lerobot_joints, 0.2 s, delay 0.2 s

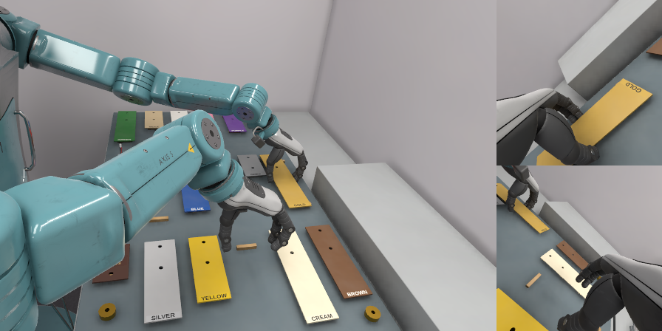R joints 112 54 -105 115 57 -66 70, 560 -228 105, 0 0 -100, 100 0 0, 64, tips 15 7 125, 21 87 126, 4 87 125. L joints 80 -1 -56 42 27 -65 40, 729 62 27, 0 0 -100, -100 -3 0, 53, tips 16 -14 125, 21 -81 126, 4 -83 126. Torso joints 216. Base. Camera 413 -629 512, 26 81 -52, 97 -24 10
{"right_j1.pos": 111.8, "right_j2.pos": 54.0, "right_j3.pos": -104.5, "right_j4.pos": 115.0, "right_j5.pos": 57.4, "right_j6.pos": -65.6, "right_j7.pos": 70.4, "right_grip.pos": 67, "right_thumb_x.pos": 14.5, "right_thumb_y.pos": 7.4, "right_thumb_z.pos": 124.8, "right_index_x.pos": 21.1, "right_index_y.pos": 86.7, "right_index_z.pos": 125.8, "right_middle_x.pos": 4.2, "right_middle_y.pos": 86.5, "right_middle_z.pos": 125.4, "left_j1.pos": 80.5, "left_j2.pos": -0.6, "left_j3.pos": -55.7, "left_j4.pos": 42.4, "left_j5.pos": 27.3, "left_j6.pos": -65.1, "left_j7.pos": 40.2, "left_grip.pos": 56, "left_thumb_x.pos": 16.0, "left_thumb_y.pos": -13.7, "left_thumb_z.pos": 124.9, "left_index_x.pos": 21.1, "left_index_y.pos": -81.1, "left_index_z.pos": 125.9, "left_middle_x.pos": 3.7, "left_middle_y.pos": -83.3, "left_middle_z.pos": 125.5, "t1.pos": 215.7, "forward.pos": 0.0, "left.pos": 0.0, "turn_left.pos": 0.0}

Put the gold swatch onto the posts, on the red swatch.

{"right_j1.pos": 112.2, "right_j2.pos": 54.1, "right_j3.pos": -104.3, "right_j4.pos": 115.3, "right_j5.pos": 57.7, "right_j6.pos": -65.9, "right_j7.pos": 70.3, "right_grip.pos": 67, "right_thumb_x.pos": 14.7, "right_thumb_y.pos": 7.0, "right_thumb_z.pos": 124.8, "right_index_x.pos": 21.1, "right_index_y.pos": 86.9, "right_index_z.pos": 125.8, "right_middle_x.pos": 4.1, "right_middle_y.pos": 85.8, "right_middle_z.pos": 125.4, "left_j1.pos": 81.2, "left_j2.pos": 5.1, "left_j3.pos": -57.5, "left_j4.pos": 57.3, "left_j5.pos": 29.8, "left_j6.pos": -74.9, "left_j7.pos": 44.6, "left_grip.pos": 40, "left_thumb_x.pos": 16.7, "left_thumb_y.pos": -18.5, "left_thumb_z.pos": 124.6, "left_index_x.pos": 20.9, "left_index_y.pos": -76.2, "left_index_z.pos": 125.7, "left_middle_x.pos": 3.7, "left_middle_y.pos": -80.5, "left_middle_z.pos": 125.6, "t1.pos": 213.5, "forward.pos": 0.0, "left.pos": 0.0, "turn_left.pos": 0.0}
